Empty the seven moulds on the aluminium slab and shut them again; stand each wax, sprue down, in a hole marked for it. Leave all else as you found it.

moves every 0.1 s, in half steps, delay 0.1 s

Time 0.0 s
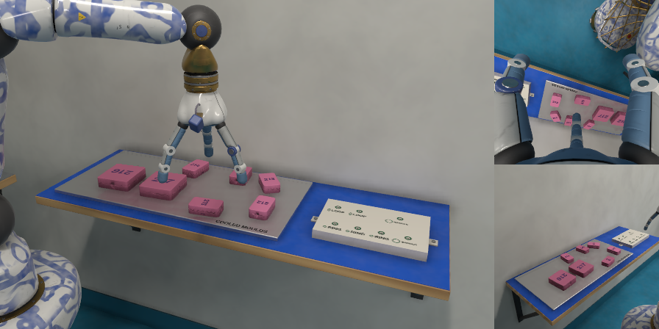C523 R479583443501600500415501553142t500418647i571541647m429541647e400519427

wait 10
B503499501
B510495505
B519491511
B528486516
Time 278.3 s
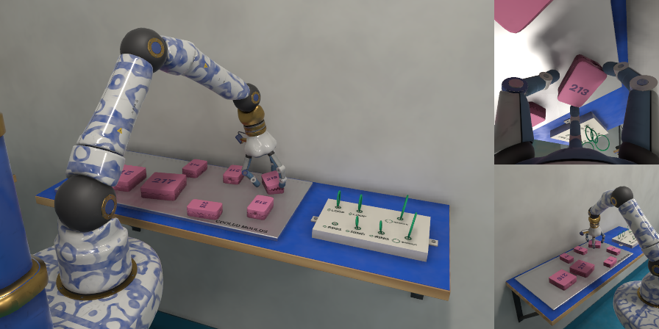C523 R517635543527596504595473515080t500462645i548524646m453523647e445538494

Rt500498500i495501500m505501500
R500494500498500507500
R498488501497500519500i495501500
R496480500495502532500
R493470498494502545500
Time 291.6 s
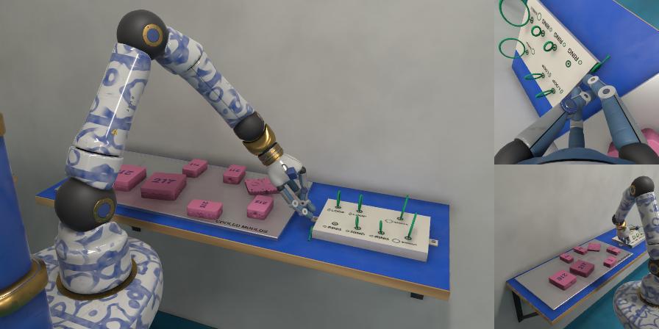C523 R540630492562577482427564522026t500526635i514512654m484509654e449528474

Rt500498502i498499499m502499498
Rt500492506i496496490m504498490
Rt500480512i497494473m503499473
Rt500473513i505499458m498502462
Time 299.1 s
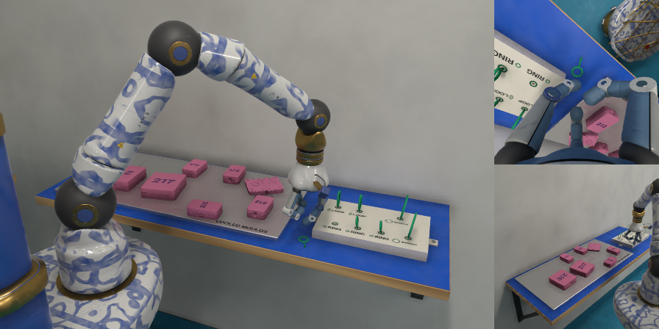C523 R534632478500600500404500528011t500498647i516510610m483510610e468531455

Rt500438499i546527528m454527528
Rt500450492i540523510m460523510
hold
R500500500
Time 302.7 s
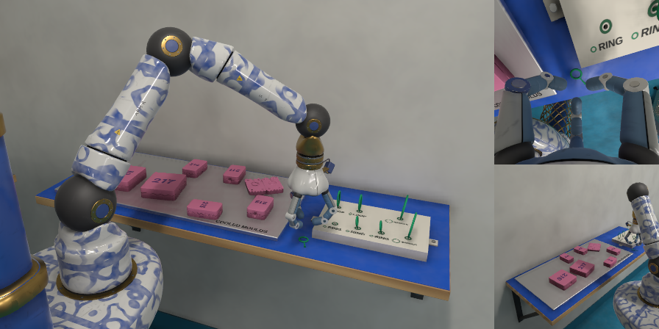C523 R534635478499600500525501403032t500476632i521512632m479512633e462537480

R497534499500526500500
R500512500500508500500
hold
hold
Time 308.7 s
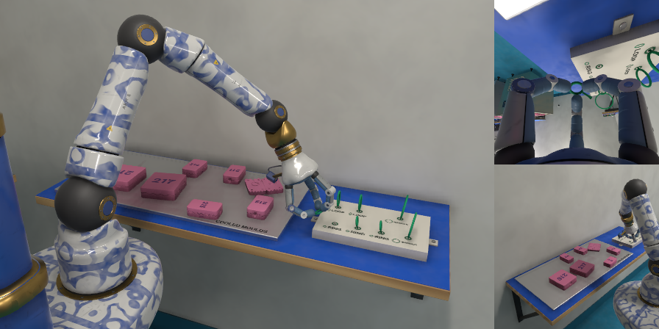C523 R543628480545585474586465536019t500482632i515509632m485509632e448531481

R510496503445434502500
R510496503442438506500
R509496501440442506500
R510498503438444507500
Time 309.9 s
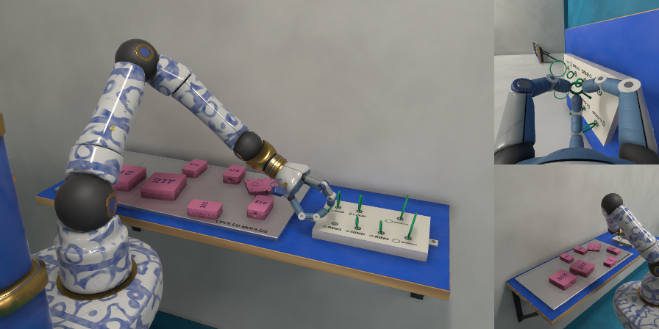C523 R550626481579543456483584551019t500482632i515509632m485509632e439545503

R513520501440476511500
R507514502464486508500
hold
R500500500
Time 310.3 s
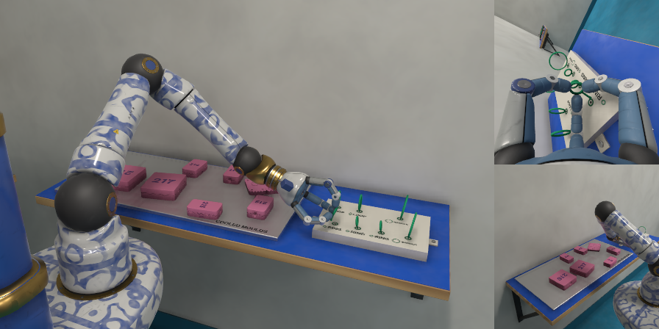C523 R552628481583532454472595515019t500482632i515509632m485509632e440555510

hold
R501502502
R511508513
R520516524
R517516517
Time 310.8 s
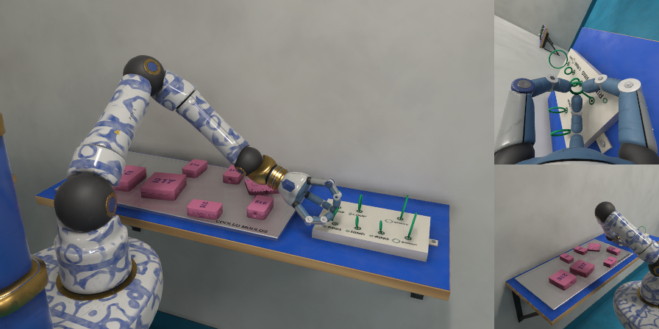C523 R554630483583532454472595515019t500482632i515509632m485509632e441556510

R508510503
R502506499
R502504499
hold
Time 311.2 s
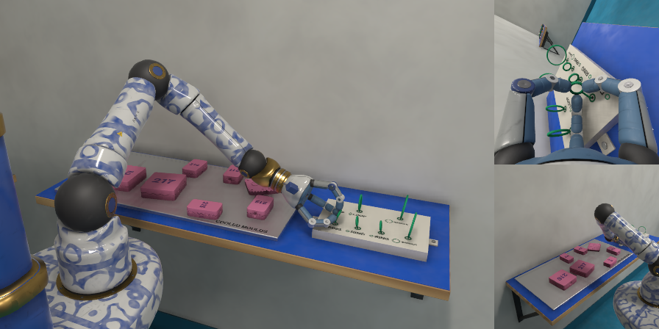C523 R556632485583532454472595515019t500482632i515509632m485509632e443558511

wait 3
R497502499
hold
R500502500
hold
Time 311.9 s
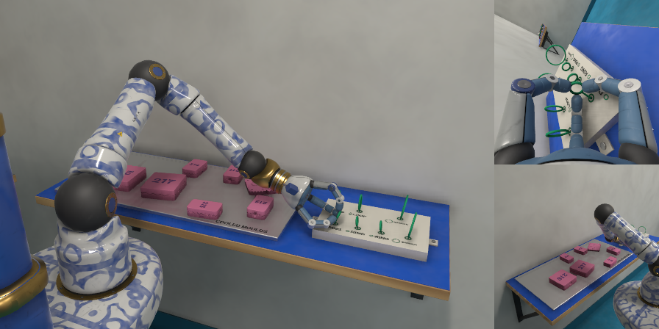C523 R555632485583532454472595515019t500482632i515509632m485509632e443559512

R500504500
R500502500
hold
hold
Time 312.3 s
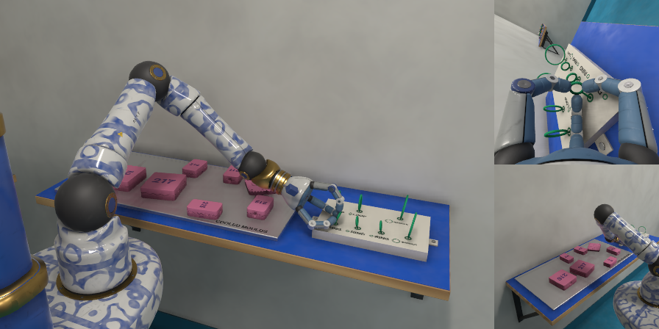C523 R556633485583532454472595515019t500482632i515509632m485509632e443559512

hold
R500500500
R500502500
hold
R500502500
hold
R500502500
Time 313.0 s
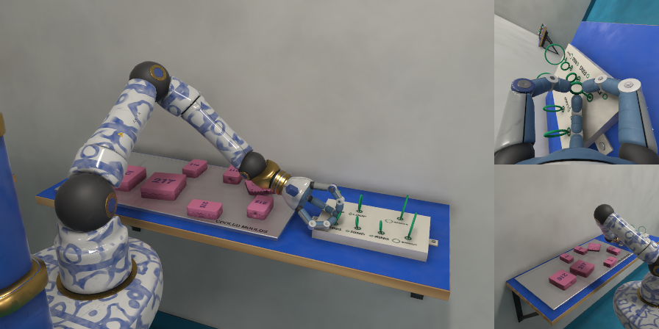C523 R556633485583532454472595515019t500482632i515509632m485509632e443559512

hold
R500502500
hold
hold
hold
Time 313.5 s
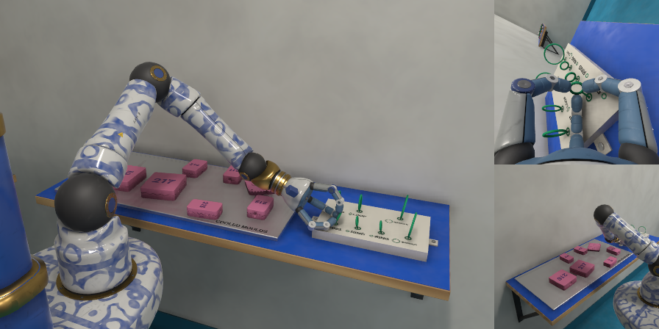C523 R556634485583532454472595515019t500482632i515509632m485509632e443560512

Rt500501500i499500499m501499500
Rt500500499i500499500m501500500
Rt500499500i501501500m499501500
Rt500498500i502501500m498501500
Rt500497500i503502500m497502500
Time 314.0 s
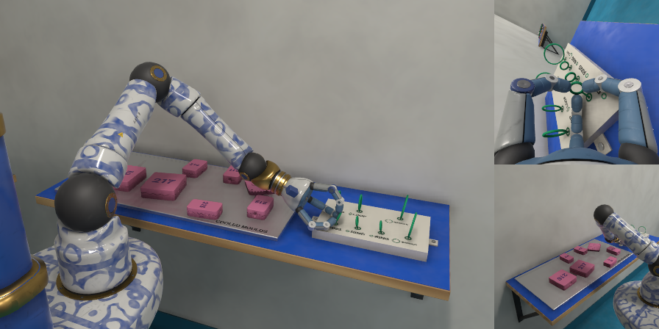C523 R556634485583532454472595515020t500482632i515509632m485509632e443560512

Rt500495500i505503500m495503500
Rt500495501i505502501
hold
Rm498501501
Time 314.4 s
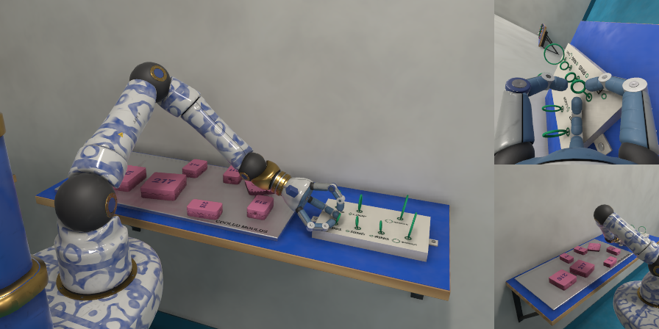C523 R556634485583532454472595515029t500477632i519512632m481511632e443560512

Rm498501501
R499500503505500507500m498501501
R499498509510498520500m498501501
R500494504515496528500
R499494492518496534500
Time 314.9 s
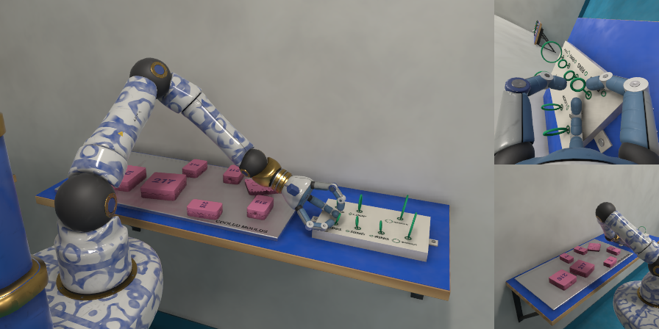C523 R555634486581539455466592519033t500475633i521512633m479512633e445555509

R497498486518494534500m501500500
R497502488518492534500
R498502494516492530500
R496502501511490523500
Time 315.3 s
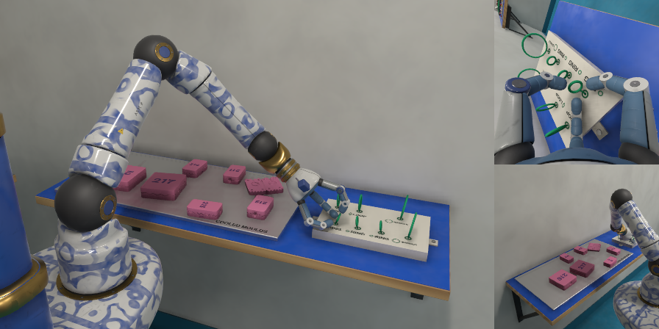C523 R555634484570563465444578527033t500475633i521512633m479512633e452541493

R493502509508490516500
R490500513504490511500
R488496513504494511500
R488490513506498515500
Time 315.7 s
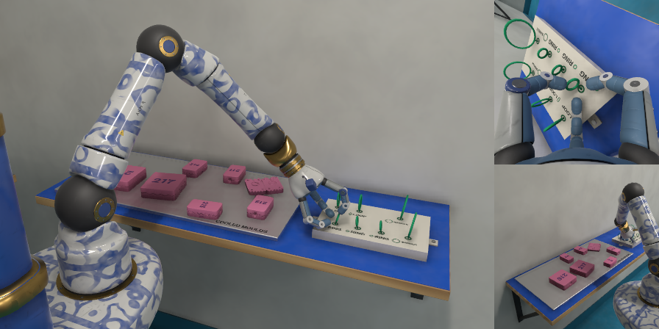C523 R553635486563573474432568527033t500475633i521512633m479512633e456535483

R486476514507500519500
R479464517509500522500
R465458525511500523500
R446460532509500522500
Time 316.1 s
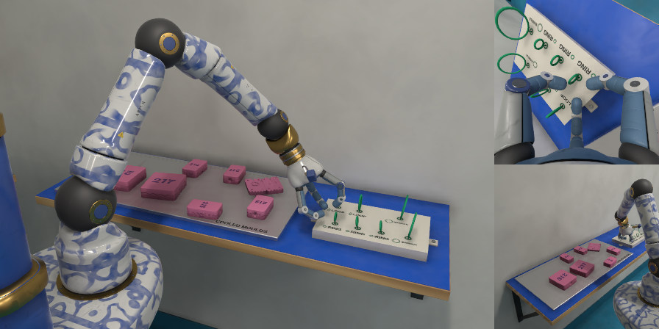C523 R549630489553582479424557529033t500475633i521512633m479512633e457531474

R450470530506500515500
R474486515503500507500
hold
hold
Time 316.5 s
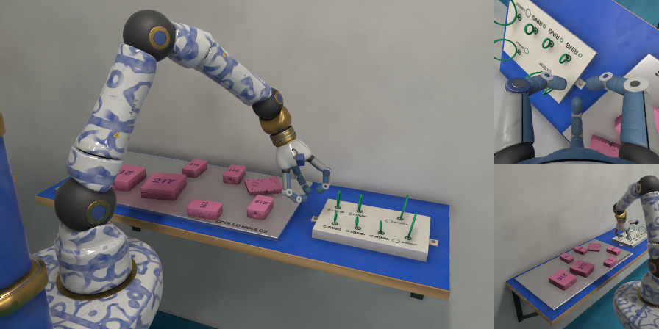C523 R540624494544588483418547532033t500475633i521512633m479512633e454527468

hold
hold
hold
R487482516507514502500t500498500i502501500m498501500
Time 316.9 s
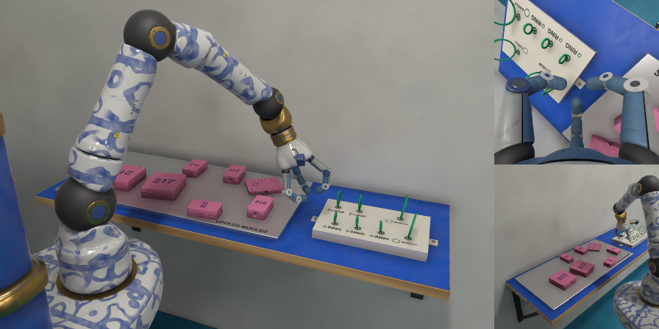C523 R540624494544588483417547532033t500475633i521512633m479512633e454527468

R472464532515530505500t500493500i507504500m493504500
R462466541522550506500t500490504i511507506m489506506
R461478543527566509500t500486511i511507511m486508513
R462486545528574511500t500482513i515509513m488507511
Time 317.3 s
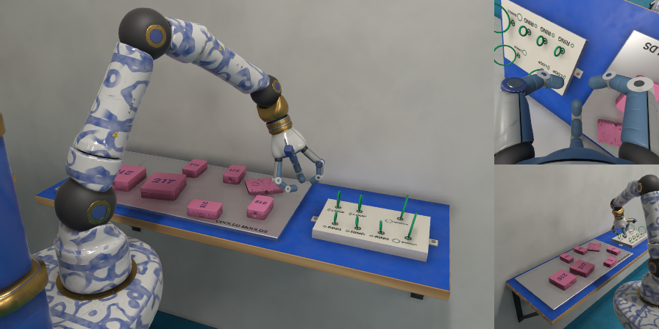C523 R536620499539591484423542548041t500471633i525514633m475514633e452527468

R461490543524574512500t500481509i515508508m484509508
R462494541522576513500t500482504i517510504m484509503
R464496540520576514500t500485500i515509501m484509501
R464496540516578513500
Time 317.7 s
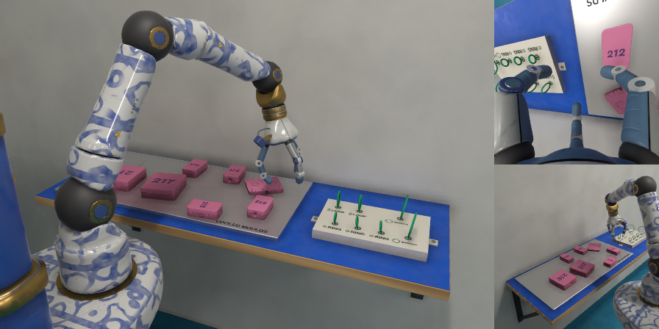C523 R525617510521597485465521591088t500447647i545526647m455526647e452528472

R465496542511578513500t500494499
R463500542508578514500
R464500540506578515500
R464502540502578516500
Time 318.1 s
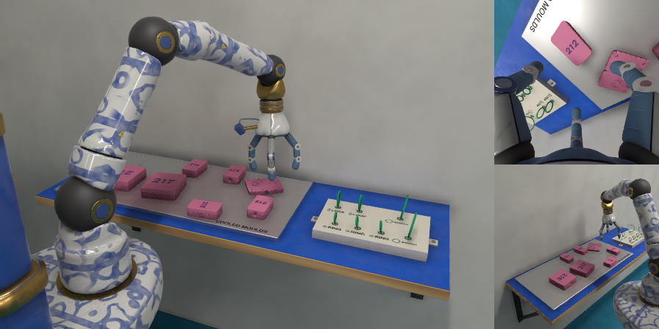C523 R517616519503599488521511597110t500437646i555532647m445531647e454532478

R464504540500578515500
R462506541495578515500
R460508541491576516500
R461512543488576518500
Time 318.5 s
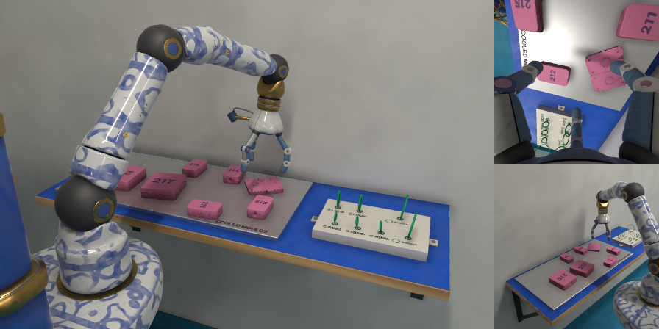C523 R508617528485598491570517570111t500436646i555532647m445532647e456536484

R462516545488574518500
R464528540488560513500
R468534534491540510500
R480524521496520506500
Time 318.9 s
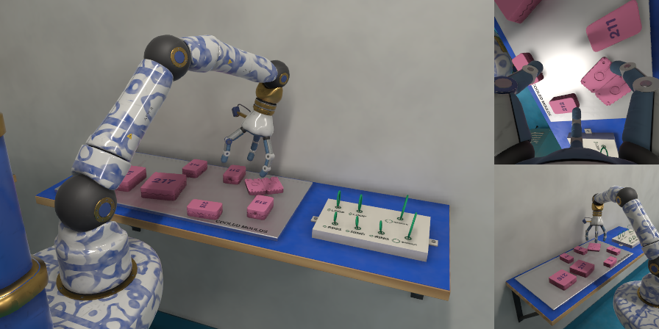C523 R499621537469595494592531524111t500436646i555532647m445532646e458542491

R493508505499506503500
hold
R500500500
hold
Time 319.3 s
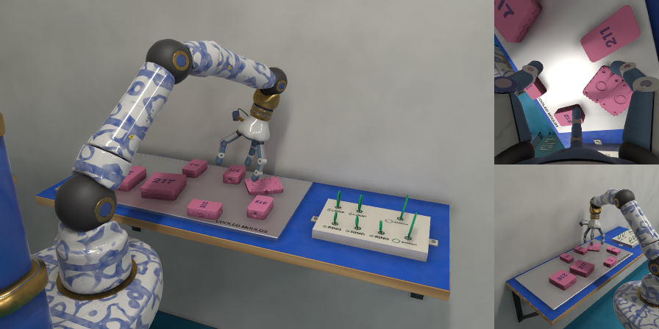C523 R497624540466594495593534514111t500436646i555532647m445532646e458544492

hold
hold
R502524499
R504548499
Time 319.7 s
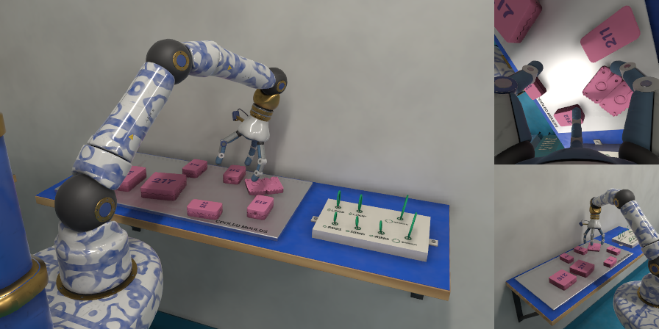C523 R497624540466594495593534515111t500436646i555532647m445532646e458544492

R504552499
R502542499
R500528500
R500518500
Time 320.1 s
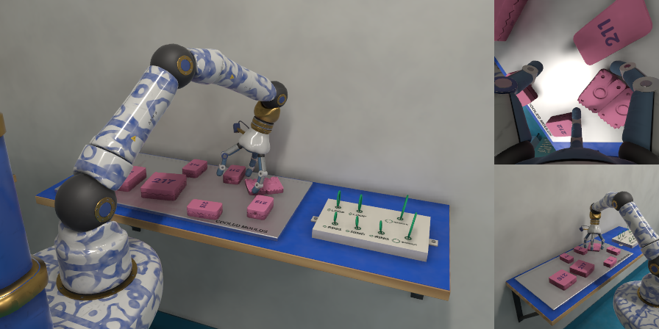C523 R497634540466594495593534515111t500436646i555532647m445532646e460547495

R500508500
hold
hold
Rt500509500i496498500m505497500
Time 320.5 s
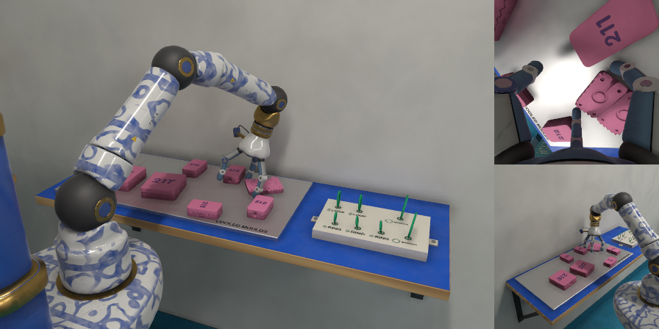C523 R497636540466594495593534515111t500436646i555531647m445532646e460548495

R499500498499502503500
hold
R500500500499500498500t500501500i496498500m505497500
Rt500499500i496498500
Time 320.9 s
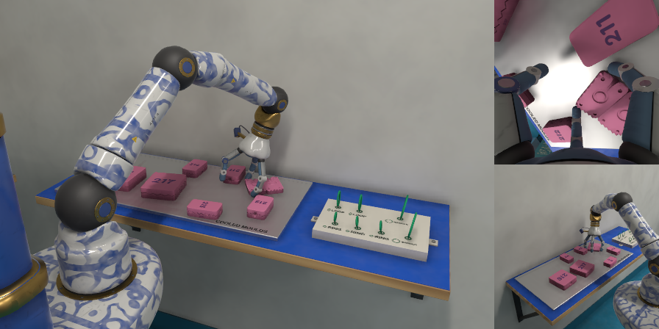C523 R497636540465594495593535514099t500445646i552530647m450529646e461548495

R500500500500500500500t500499500i496498500
Rt500499500i499500500m501500500
R500498500i497498500m504498500
R500494500
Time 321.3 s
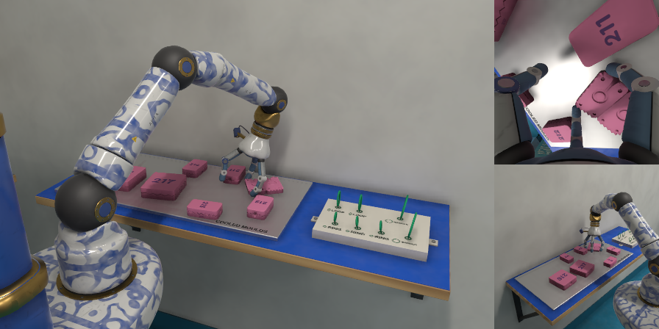C523 R497636540466594495593534514097t500444646i550529647m452528646e460548495

R500488500
R500484500i497499500m503499500
R503480501
R507476502
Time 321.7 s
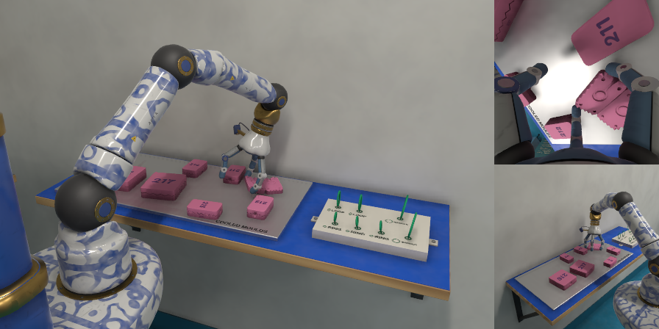C523 R497634540466594495593534514096t500443647i550528647m452527646e460547494

R513472501
R518474502
R520478503
R525482503
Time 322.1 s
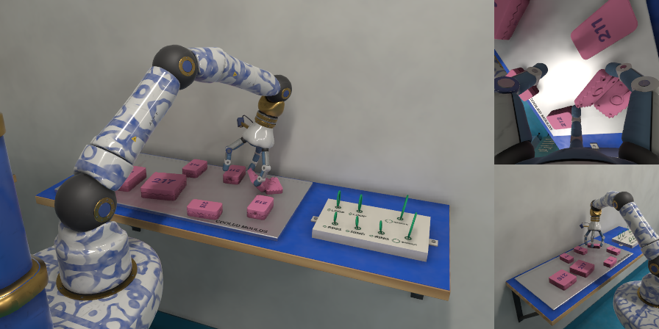C523 R500628540466594495593534514096t500443647i550528646m452527646e461547494

R529484504
R532490505
R530496505
R530502505
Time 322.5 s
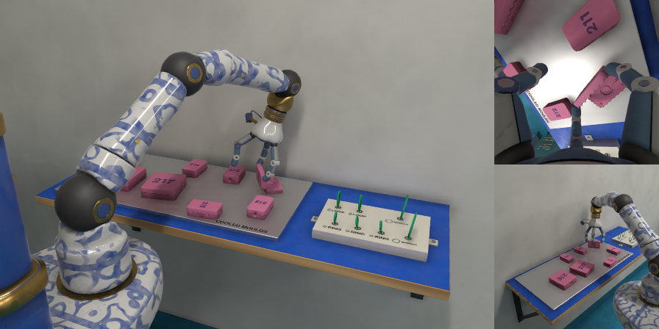C523 R506625541466594495593534514096t500443647i550528646m452527646e465551495

R530508505
R529514504
R527518502
R522522502
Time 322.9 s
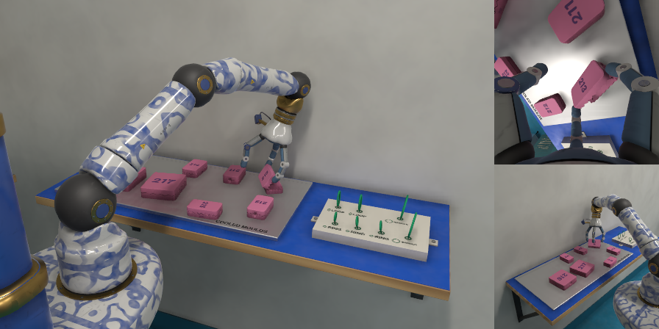C523 R513627542466594495593534514096t500443647i550528646m452527646e470558496

R518524502
R512524502
R507520502
R504518500
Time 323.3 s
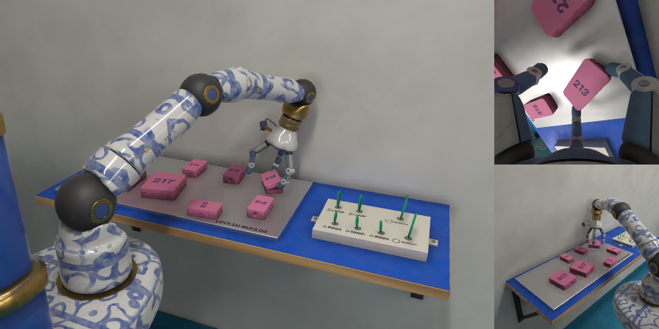C523 R516632542466594495593534514096t500443647i549528646m452527646e474563497

R503514501
R500508500
hold
hold
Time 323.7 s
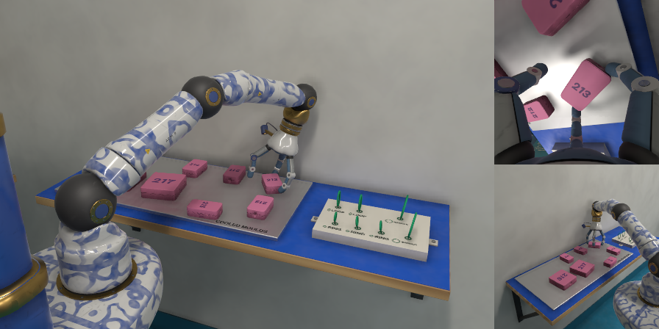C523 R517635543466594495593534514096t500443647i549528646m452527646e475565497

R500496500
R500490500t500499500i499500500m501500500
R500464500t500496500i502502500m497503500
R500444500t500495500i504503500m494504500
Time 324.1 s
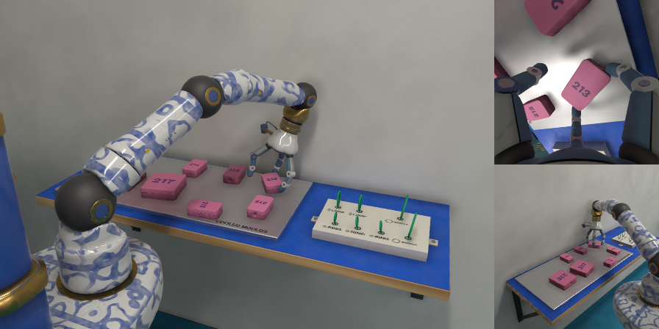C523 R517633543466594495593534514097t500443647i550528646m452527646e475564497

R500456500t500495500i504503500m494504500
hold
Rt500499500
hold
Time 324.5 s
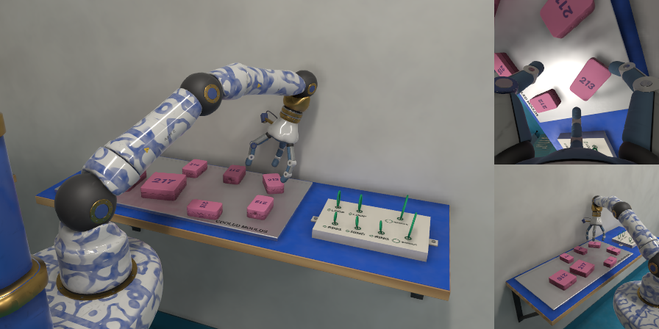C523 R517626543466594495593534514108t500438647i554531647m446531646e474563496

R500496500
R499472496
R496444491
R491420478
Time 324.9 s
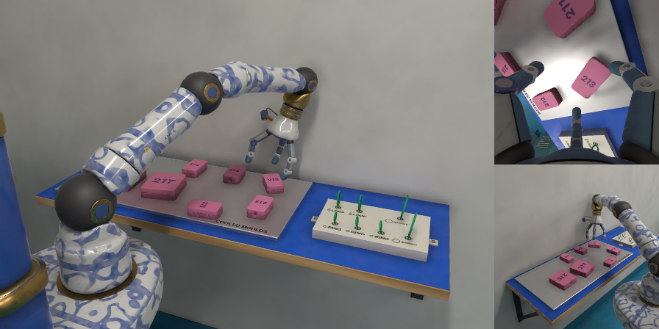C523 R517624542466594495593534514108t500438647i554531646m446531646e474562496

R486408465
R481406452
R477412447
R478430450
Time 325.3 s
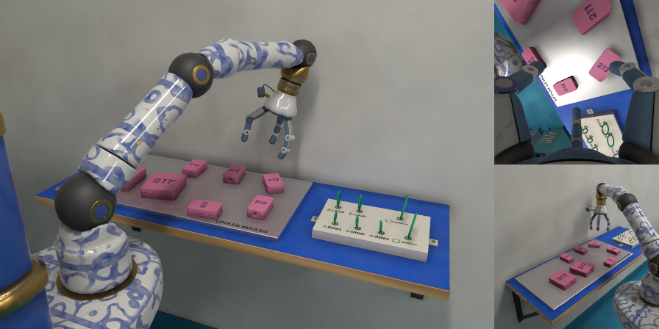C523 R513603534467594496593534514108t500438647i554531646m446531646e470551490

R482448460
R491472476
hold
hold
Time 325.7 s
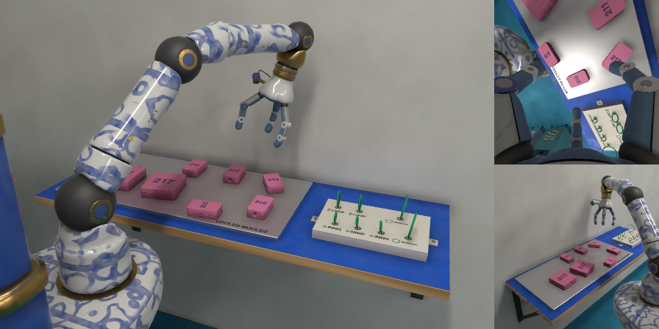C523 R510594526466594495593534514108t500438647i554531646m446531646e465542484

hold
hold
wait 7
R500498500
hold
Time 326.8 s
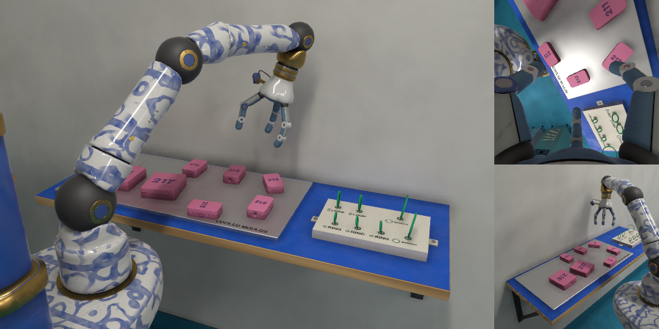C523 R510594526466594495593534514108t500438647i554531646m446531646e465542484

hold
hold
hold
hold
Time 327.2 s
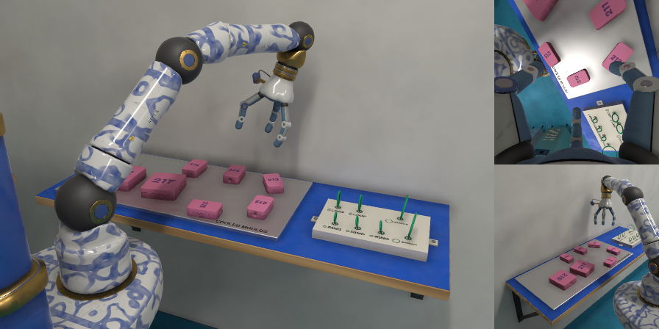C523 R510594526466594495593534514108t500438647i554531646m446531646e465542484

done
